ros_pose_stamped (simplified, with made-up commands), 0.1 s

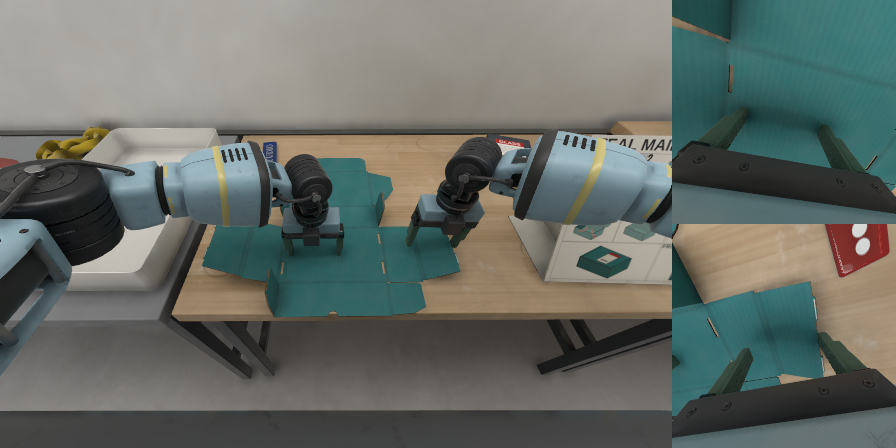R 532 -216 846, 0 4 -100, 0 -100 -4, 92. L 529 48 815, 0 0 -100, 1 -100 0, 100. Base. Head 0 50. Camera 184 -1 1318, 64 0 -76, 0 -100 0
right_pose: {position: {x: 0.5318, y: -0.2163, z: 0.8463}, orientation: {x: -1.000, y: 0.001, z: 0.000, w: 0.020}}
right_gripper: {position: 0.0921}
left_pose: {position: {x: 0.5288, y: 0.0480, z: 0.8148}, orientation: {x: -1.000, y: -0.007, z: -0.002, w: 0.000}}
left_gripper: {position: 0.0995}
base: {forward: 0.0000, left: 0.0000, turn_left: 0.000}
head: {pan: -0.001, tilt: 0.873}

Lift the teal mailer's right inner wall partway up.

right_pose: {position: {x: 0.5328, y: -0.2015, z: 0.8573}, orientation: {x: -1.000, y: -0.001, z: 0.000, w: 0.031}}
right_gripper: {position: 0.0904}
left_pose: {position: {x: 0.5285, y: 0.0480, z: 0.8049}, orientation: {x: -1.000, y: -0.006, z: -0.001, w: 0.000}}
left_gripper: {position: 0.0998}
base: {forward: 0.0000, left: -0.0001, turn_left: 0.000}
